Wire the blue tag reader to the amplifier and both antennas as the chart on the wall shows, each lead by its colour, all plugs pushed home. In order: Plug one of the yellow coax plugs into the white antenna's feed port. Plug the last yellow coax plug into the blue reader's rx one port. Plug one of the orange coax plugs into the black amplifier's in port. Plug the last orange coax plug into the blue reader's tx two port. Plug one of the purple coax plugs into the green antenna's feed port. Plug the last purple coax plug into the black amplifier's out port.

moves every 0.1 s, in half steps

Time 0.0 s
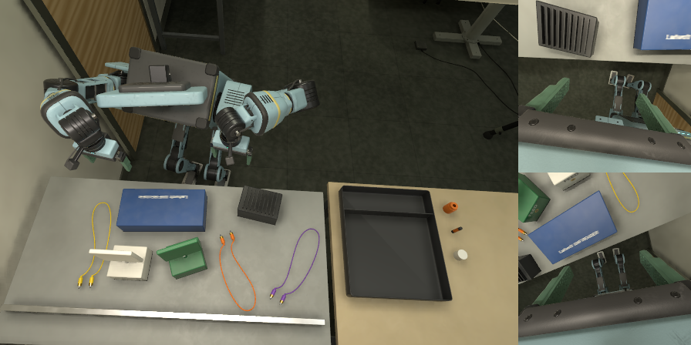C564 R387728359500600500402500520110e342710410 L482745381500600500402500518110e541711426

hold
R500496500 L500496500
R499486502e502486505 L499486502e497482508
R501472503e504470508 L501474503e495464513
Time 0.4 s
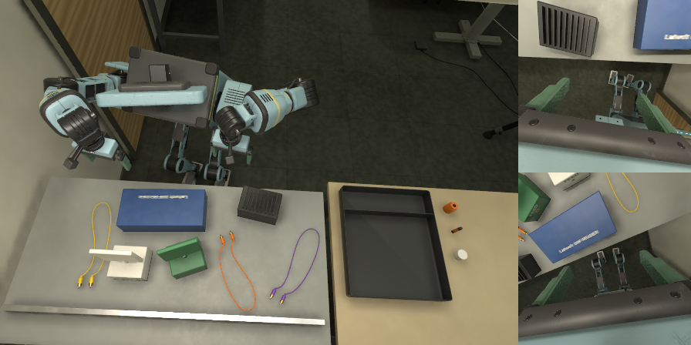C564 R387726359500600500402500520110e343709411 L482743381500600500402500518110e540709426

R501460503e505460508 L501462503e494452515
R502454501e510456508 L500454500e493448512
R500446500e516452510 L500446500e491446512
R500446500498500499500e514454509 L500446500498500499500e491448512
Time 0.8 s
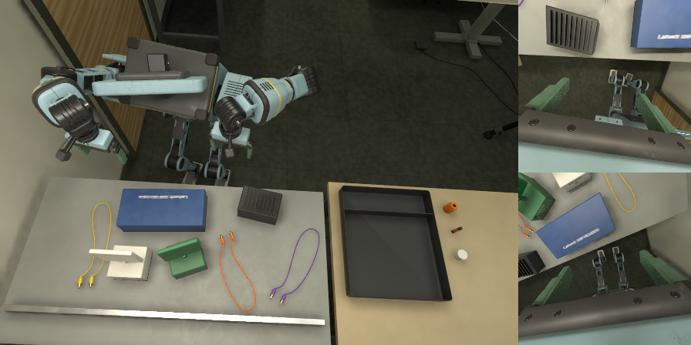C564 R387715360500600500402500520110e345699413 L482732381500600500402500518110e539698429

R500454500e510458508 L500454500e494454511
R500458500e511460506 L500460500e495456507
R500462500e509460505 L500462500e497458508
R500462500e509460505 L500460500e495458507
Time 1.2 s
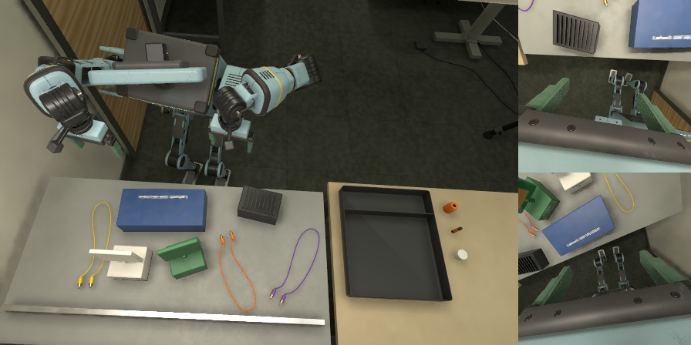C564 R387706360500600499402500520110e347690414 L482723381500600499402500518110e537688431

R500462500e509462505 L500462500e498458506
R500460500e509460505 L500460500e498458506
R500460500499500502500e509460505 L500460500e498456506
R500458500e509458505 L500458500e497454508
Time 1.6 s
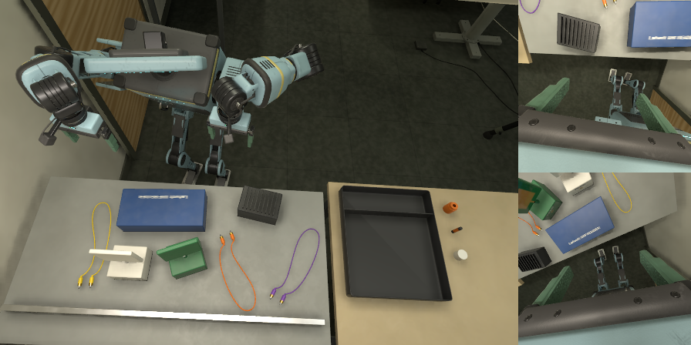C564 R387697360499600499402500520110e349682415 L482714381500600499402500518110e537679432

R500456500e511456506 L500456500e495452507
R500458500e509458505 L500458500e495452507
R501462498e507460505 L500462500e495452507
R499470497e502462505 L501468498e499454504
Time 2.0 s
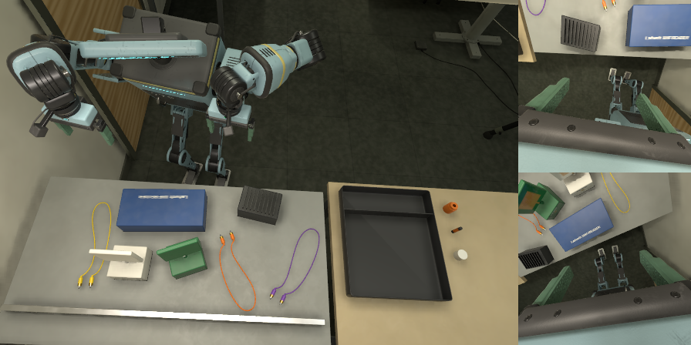C564 R387688360499600499402500520110e351673417 L482705381500600499402500518110e536669434

R499480497501500498500e499468504 L499480496e499460502
R499494496503500499500e498484499 L499494497502500501500e499478497
R499502496e501498498
Re503504499 L501500498
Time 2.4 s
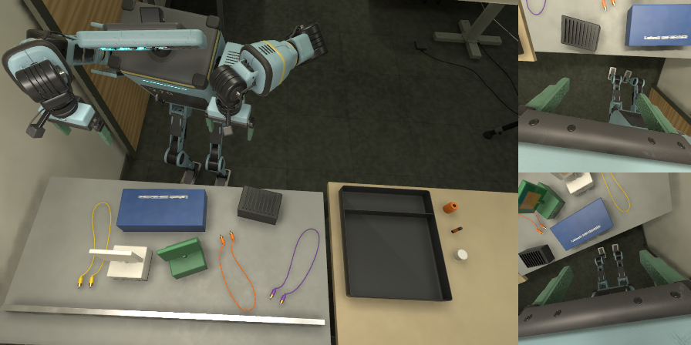C564 R387688359500600500402500520110e351669417 L482704380500600500402499518110e536663433

hold
hold
hold
B506498504
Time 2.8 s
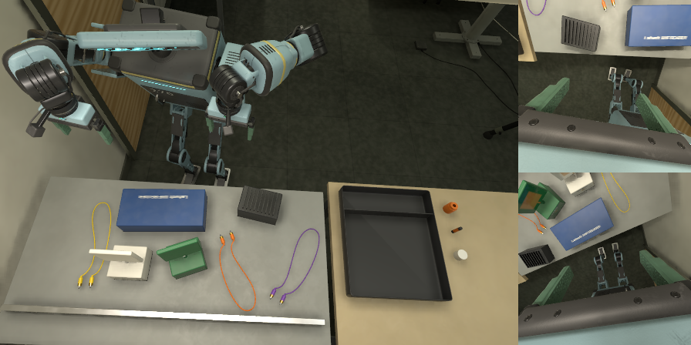C564 R387687359500600500402500520110e351669417 L482703381499600500402499518110e535664433

R500500500 L500500500 B518494511
B532489520
B544485528
B552482533
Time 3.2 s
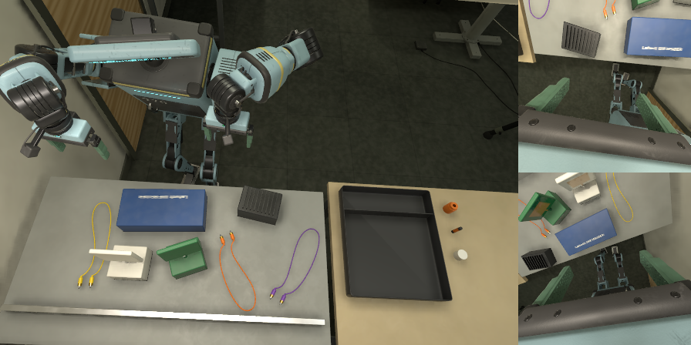C564 R387687343500600500401500513110e349669402 L480704371499600500401499512110e532664428

B555481535
B553482534
B548484531
B538487525
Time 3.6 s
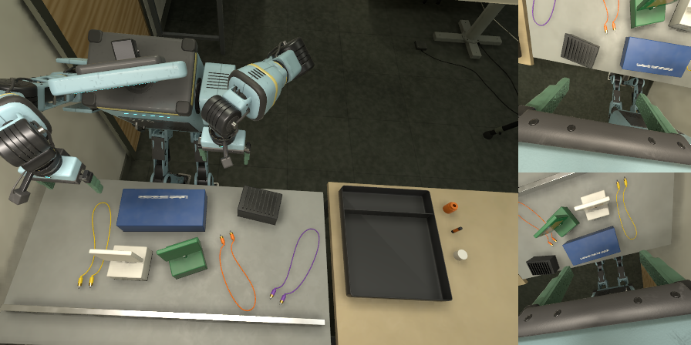C564 R389688319500600500400500504110e345669373 L479704356499600500400499502110e525664418

B525492516
B511497507
hold
hold
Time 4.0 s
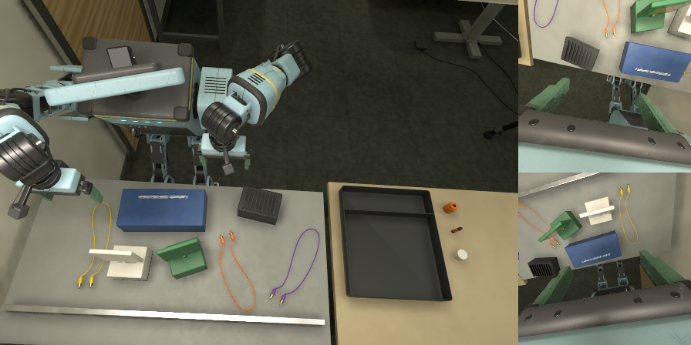C564 R391687315500600500400500502110e345669365 L480704353499600500400499500110e523664415

hold
hold
hold
hold
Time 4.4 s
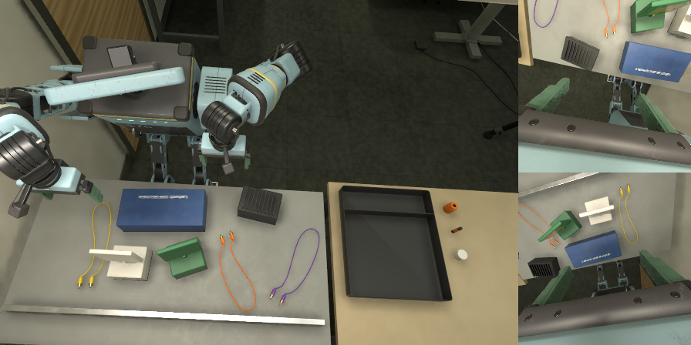C564 R391687315500600500400500502110e345669365 L480704353499600500400499500110e523664415

hold
R494514498500500500460
R484532490500500500460
R471556481500500500460
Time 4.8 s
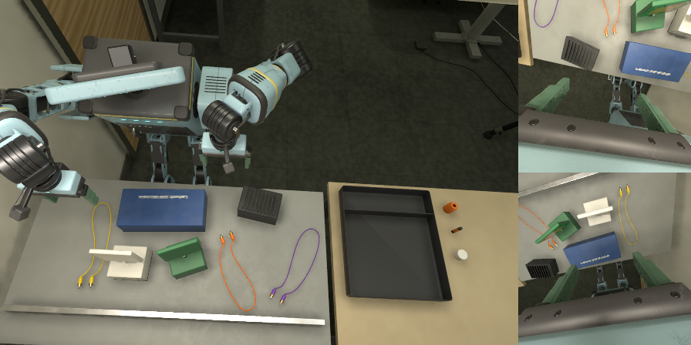C564 R389692314500600500400500501082e342670364 L480704353499600500400499500110e523664415

R461574477500500500460
R454586475500500500461
R453592472
R453594472501498498500e441534487
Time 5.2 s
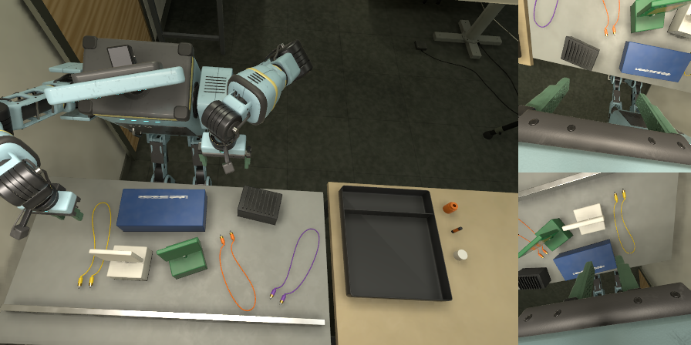C564 R379711308500600500400500501036e328677360 L480704353499600500400499500110e523664415

R453596472
R453594472
R453594472
R452594469
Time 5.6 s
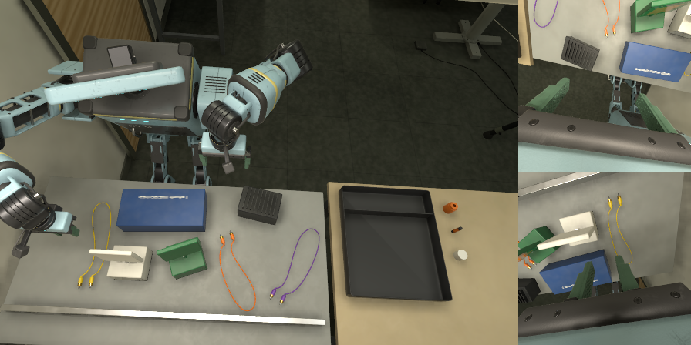C564 R369732302500600500400500501036e317686357 L480703353499600500400499500110e523664415

R453594470
R453594470500498500500e471542492
R455594471
R466594466
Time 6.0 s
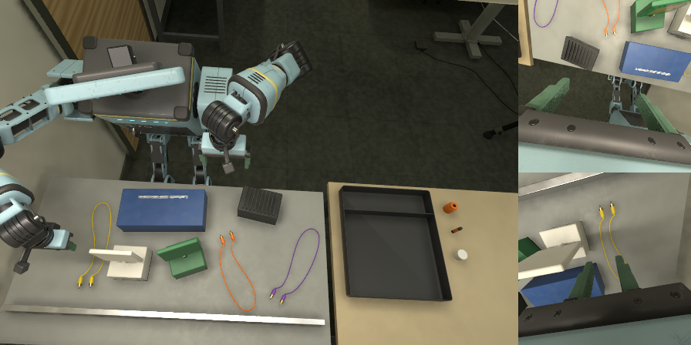C564 R359752295500600500400500499036e310696355 L480704353499600500400499500110e523664415

R477594459
R492596452
R502596448
R507594445
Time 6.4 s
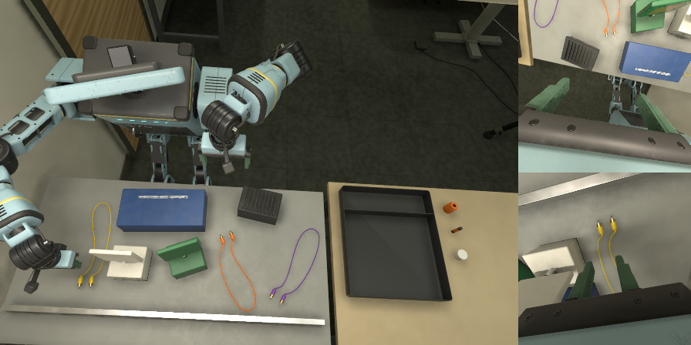C564 R357773285500600501400500500036e314708350 L480703353499600500400499500110e523664415

R507592445498498499500
R508590450
R508582456
R507560470
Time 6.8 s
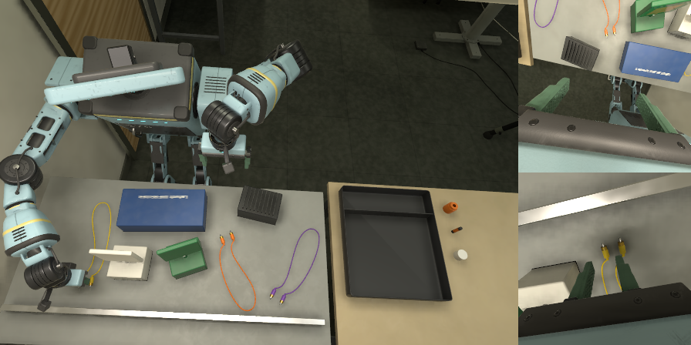C564 R358792275500600501400500499036e326722345 L480704353499600500400499500110e523664415

R504538484
R501516492
hold
hold
hold
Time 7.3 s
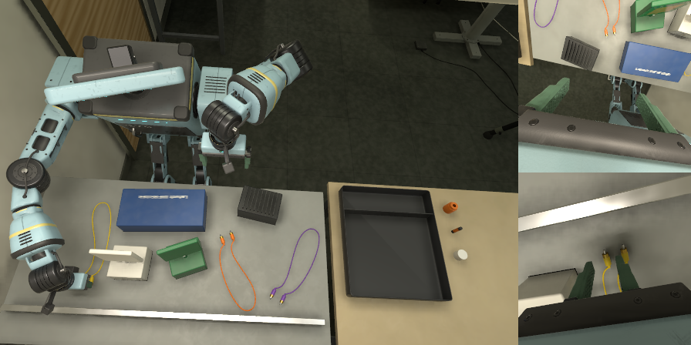C564 R359795274500600500400500498036e330726344 L480703353499600500400499500110e523664415

R500510506
R499524515500498500500e484498503
R498540523500496500500
R498544523498496499500
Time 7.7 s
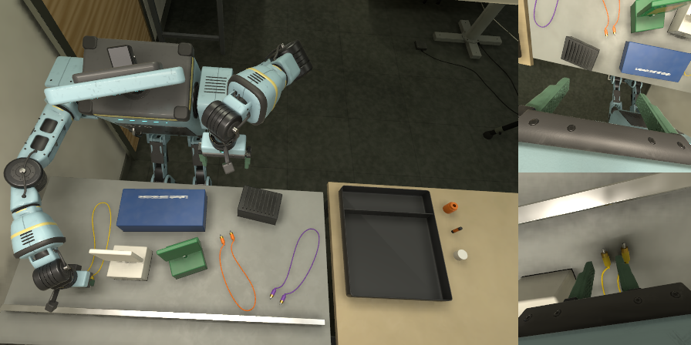C564 R359800276500600500400500497036e327726344 L480703353499600500400499500110e523664415

R498540516
R499526508500498500500
hold
hold
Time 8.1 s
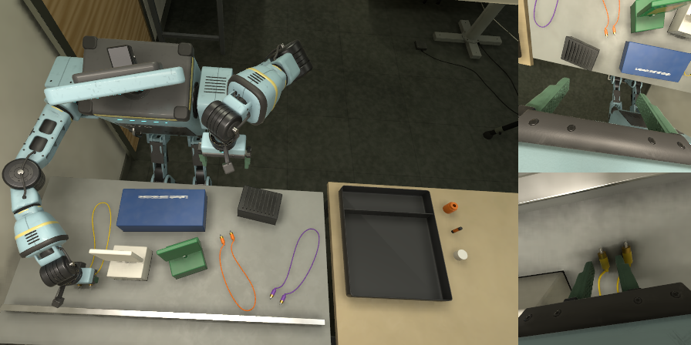C564 R358806279500600500400500495036e325729345 L480704353499600500400499500110e523664415

hold
R500500500
hold
R500506500
R500510500
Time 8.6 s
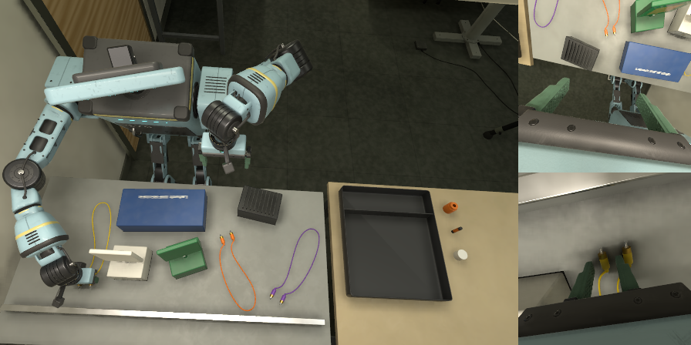C564 R358807279500600500400500495036e325729345 L480703353499600500400499500110e523664415

R500512500
R500512500
R500512500
R500512500
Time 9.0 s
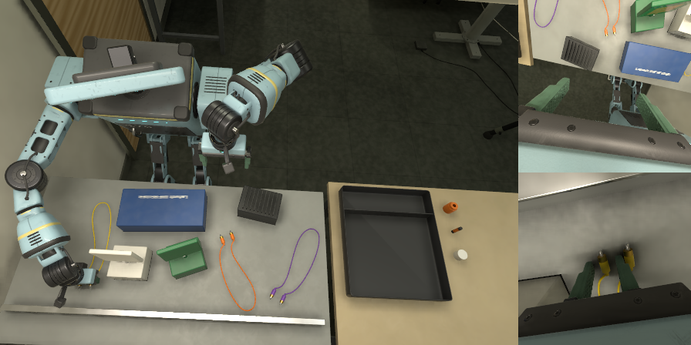C564 R358809279500600500400500495036e326731345 L480703353499600500400499500110e523664415

R500512500
R500512500
R500500500
hold
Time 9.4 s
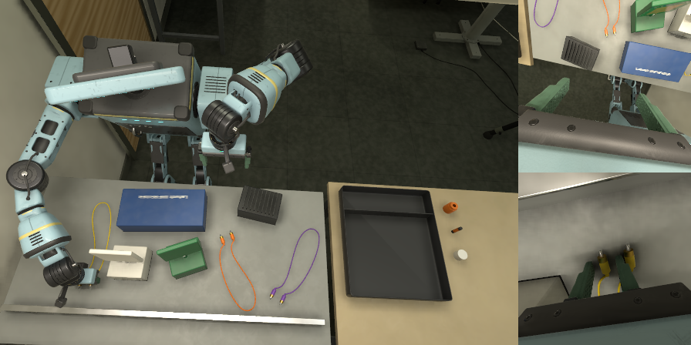C564 R358810279500600500400500495036e326731345 L480704353499600500400499500110e523664415

hold
hold
hold
hold
R499498502
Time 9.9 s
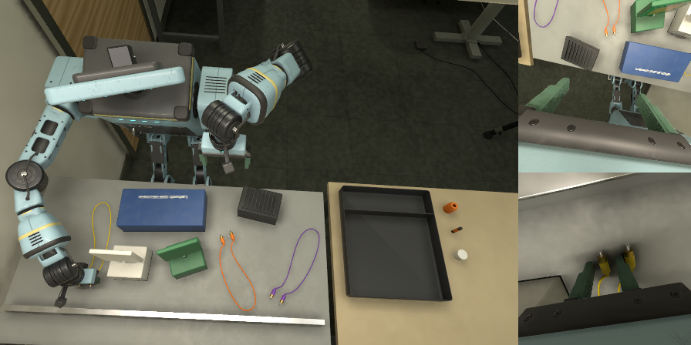C564 R358810279500600500400500495036e326731345 L480703353499600500400499500110e523664415

R499498502500500500464
R499498502
hold
hold
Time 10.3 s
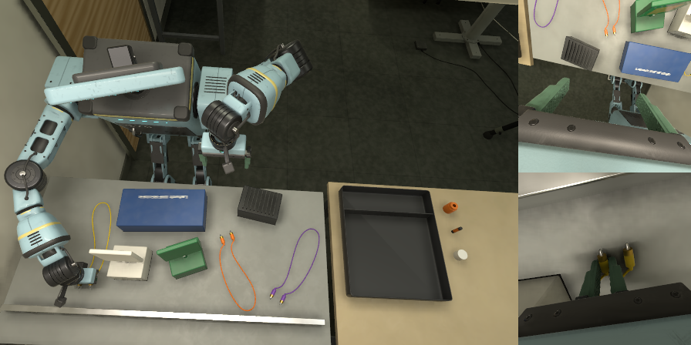C564 R358809279500600500400500495013e325731345 L480703353499600500400499500110e523664415

hold
hold
hold
hold
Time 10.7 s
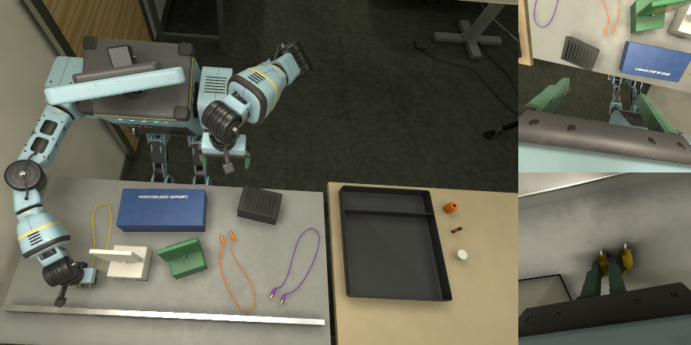C564 R358809279500600500400500495013e325731345 L480703353499600500400499500110e523664415

hold
hold
hold
hold
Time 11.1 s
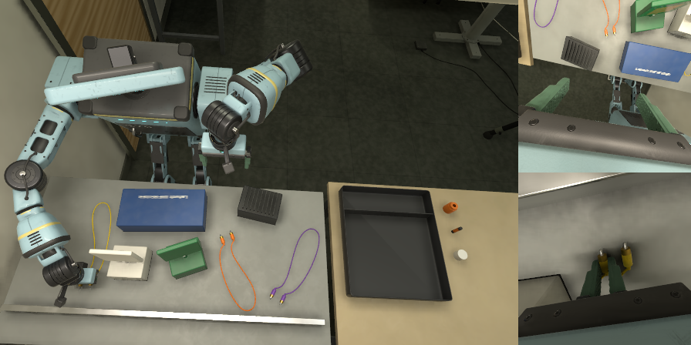C564 R358809279500600500400500495013e325731345 L480703353499600500400499500110e523664415

Re508488496
Re510480497
Re511478498
hold
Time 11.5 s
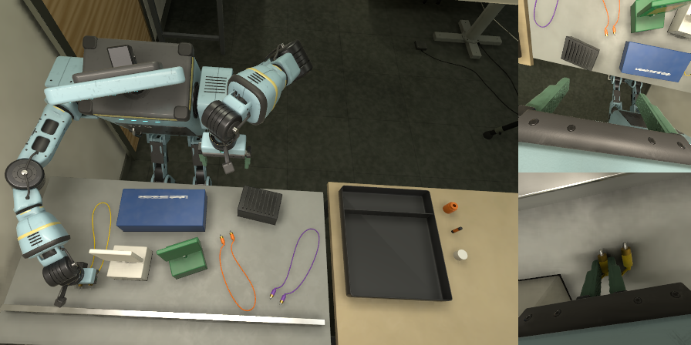C564 R358809279500600500400500495013e327727344 L480703353499600500400499500110e523664415

hold
hold
hold
R500488500
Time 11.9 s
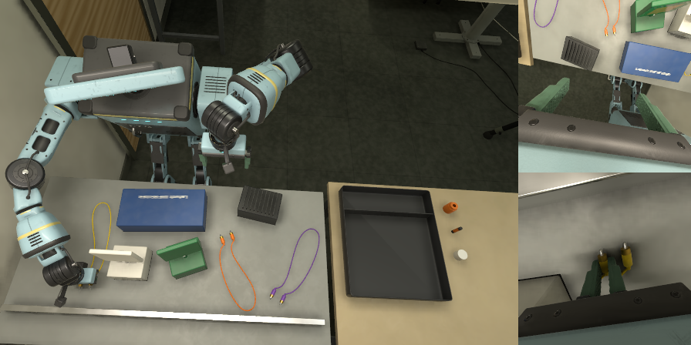C564 R358809279500600500400500495013e327727344 L480704353499600500400499500110e523664415

R497472503
R490448511
R481430523e457440512
R469418538502502501500e442424524
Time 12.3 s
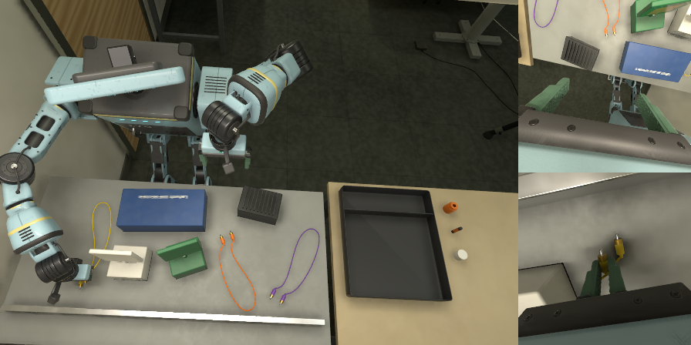C564 R356799282500600499400500495013e321718346 L480704353499600500400499500110e523664415

R462418550
R464422557502502501500
R475430561
R502450569502502501500
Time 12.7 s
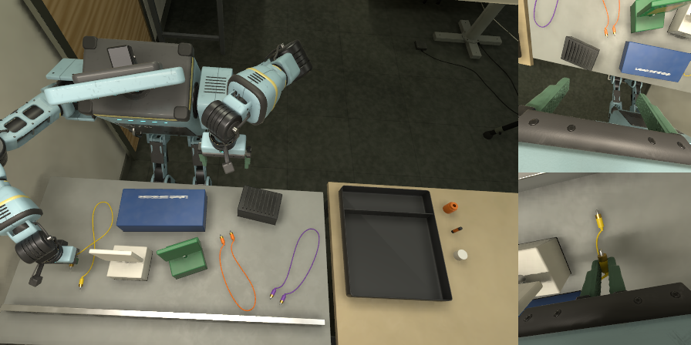C564 R350782293500600499400500497013e307704353 L480703353499600500400499500110e523664415

R530470575502504501500e478460524
R555488578e497466514
R571498575503502499500e516470504
R586502561503502499500e536482490
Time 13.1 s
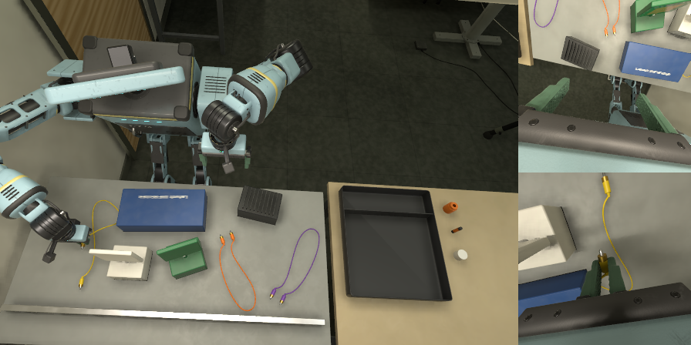C564 R360778309500600499400500499013e306696357 L480703353499600500400499500110e523664415

R592502546502504501500e552490481
R586508532e556492480
R573516521
R549520512501502498500
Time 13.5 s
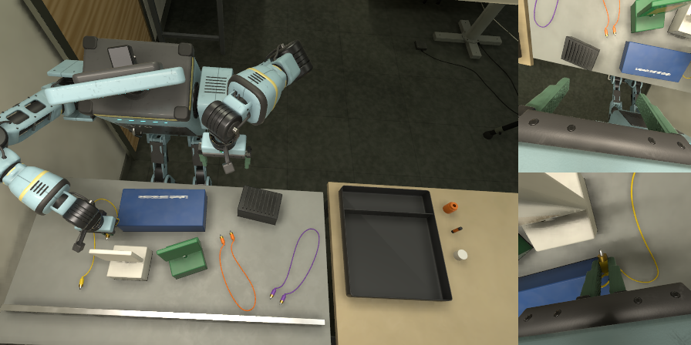C564 R378780317499600500400499500013e318695353 L480704353499600500400499500110e523664415

R524518505
R508510501
hold
hold
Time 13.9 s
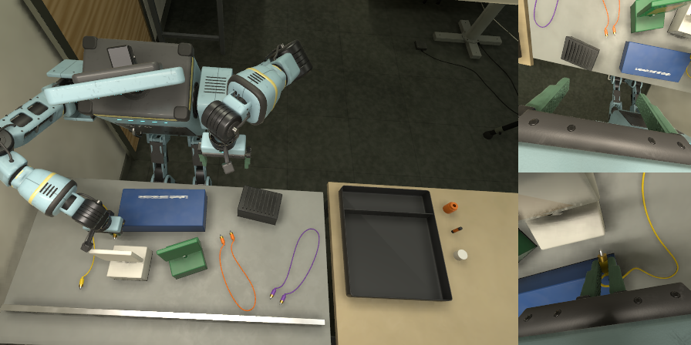C564 R381783317500600500400500501013e320696351 L480703353499600500400499500110e523664415

hold
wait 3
R504502499497492501500
R509502499496484501500
R518504498494474500500
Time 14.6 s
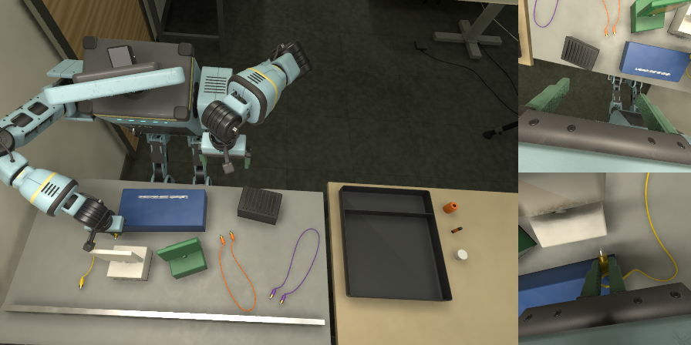C564 R382783317499600499400499496013e321696351 L480703353499600500400499500110e523664415

R522504497494466498500
R525504496494462498500
R525504496492464497500
R524506498492466497500e514500497
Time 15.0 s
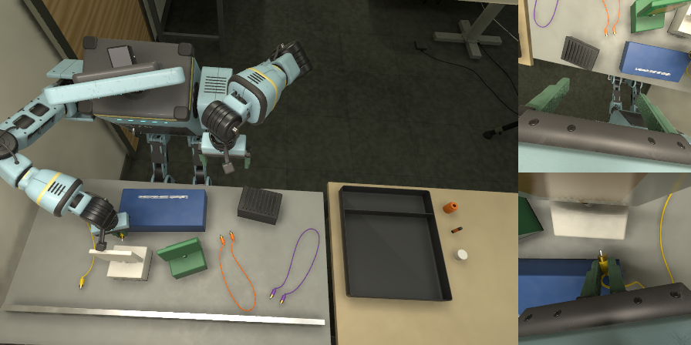C564 R387784317502600494405500470013e322698350 L480703353499600500400499500110e523664415

R520512499492468497500
R513526498496478499500
R506544500498490499500
R503552499
